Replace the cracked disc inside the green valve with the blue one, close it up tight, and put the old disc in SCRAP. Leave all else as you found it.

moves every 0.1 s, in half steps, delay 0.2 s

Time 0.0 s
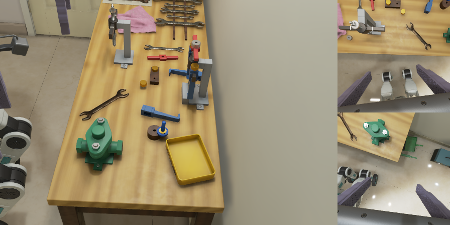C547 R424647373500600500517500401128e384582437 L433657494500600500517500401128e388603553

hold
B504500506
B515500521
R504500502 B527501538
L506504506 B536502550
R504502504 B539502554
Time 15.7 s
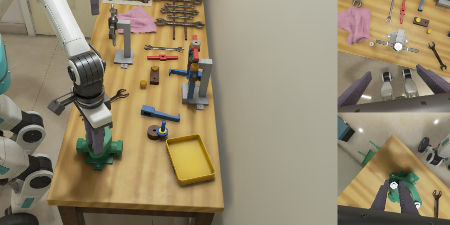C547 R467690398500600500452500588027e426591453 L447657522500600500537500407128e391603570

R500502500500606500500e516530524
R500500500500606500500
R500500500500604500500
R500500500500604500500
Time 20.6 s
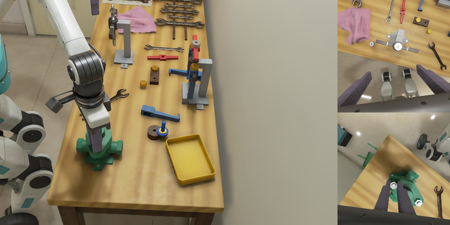C547 R467690398500600500443500582018e426592454 L447657522500600500537500407128e391603570

R500500500500398500510
R500500500500436500509
hold
R500500500500498500500
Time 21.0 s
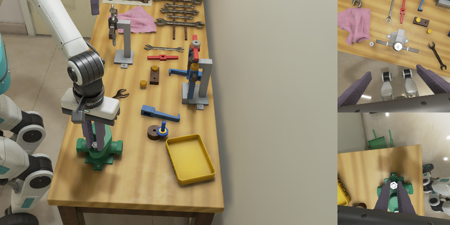C547 R467690398500600500402500517018e421584444 L447657522500600500537500407128e391603570

hold
hold
hold
hold
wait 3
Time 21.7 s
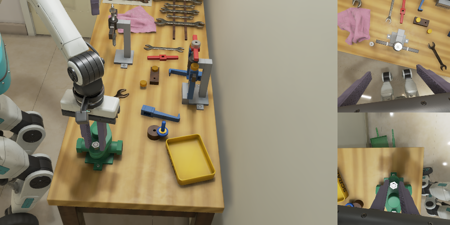C547 R467690398500600500401500516027e421584444 L447657522500600500537500407128e391603570

R500500500500542500500
R500500500500584500500
R500500500500600500500
R500500500500600500500
R500500500500600500500
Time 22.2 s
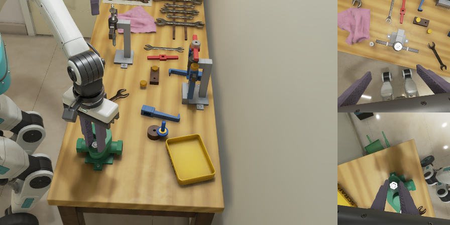C547 R467690398500600500422500562027e424588450 L447657522500600500537500407128e391603570

R500500500500600500500e518528528
R502502500500598500500
R500502500500598500500
R500500500500600500500
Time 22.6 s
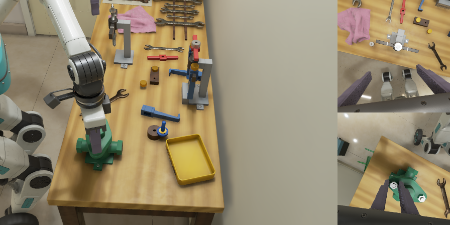C547 R467690398500600500486500599027e429595457 L447657522500600500537500407128e391603570

R500500500500600500500
R500500500500600500500
R500500500500600500500e512528518
R500500500500600500500
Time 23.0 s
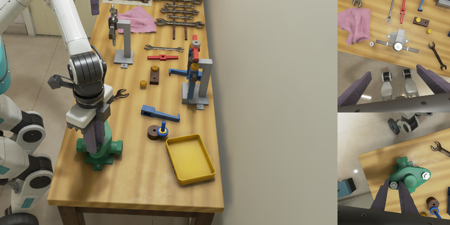C547 R467690398500600500550500586027e432601461 L447657522500600500537500407128e391603570

R500500500500600500500
R500502500500600500500
R500502500500600500500e512526512
R500500500500600502500
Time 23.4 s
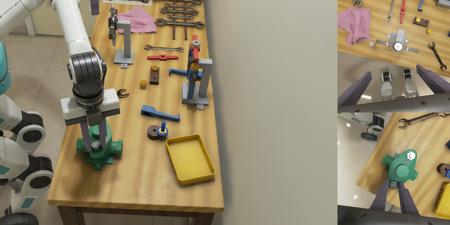C547 R467690398500600500598500518027e436610466 L447657522500600500537500407128e391603570

R500500500500600502500
R500500500500598500500
R500500500500598500500e506520506
R500500500500600500500
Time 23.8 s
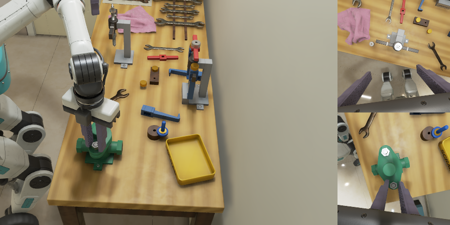C547 R467690398500600500584500446027e439616468 L447657522500600500537500407128e391603570

R500500500500594500500
R500500500500558500500
R498500500500520500500
hold
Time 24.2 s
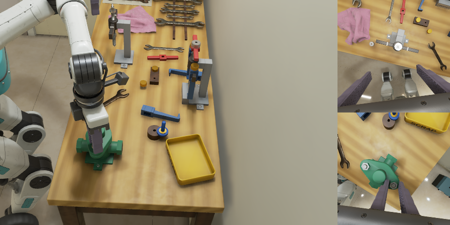C547 R467690398500600500536500407027e440620469 L447657522500600500537500407128e391603570

R500500500500500500473
hold
hold
hold
hold
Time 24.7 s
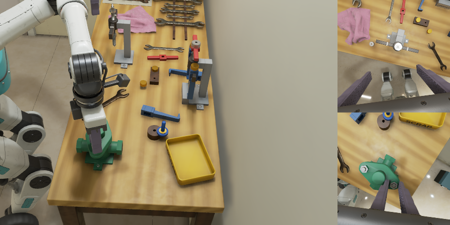C547 R467690398500600500535500406025e440620469 L447657522500600500537500407128e391603570

hold
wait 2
R500500500500454500500
R500500500500408500500e492474494
R500500500500394500500
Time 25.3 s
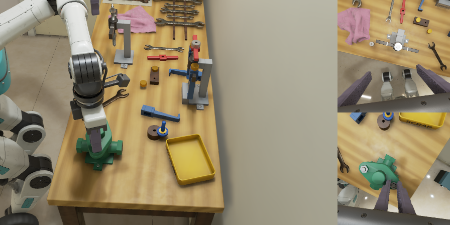C547 R467690398500600500539500408018e440620469 L447657522500600500537500407128e391603570

R500500500500394500500
R500500500500394500500e488470490
R500500500500392500500
R500500500500392500500
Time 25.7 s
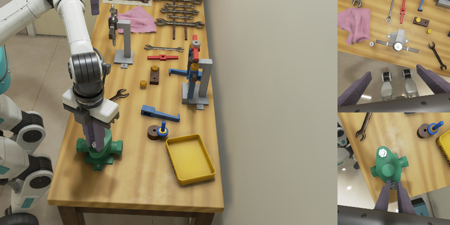C547 R467690398500600500596500473018e437613467 L447657522500600500537500407128e391603570

R500500498500392500500e486466486
R500500498500394500500
R500500500500394500500
R500500500500392500500
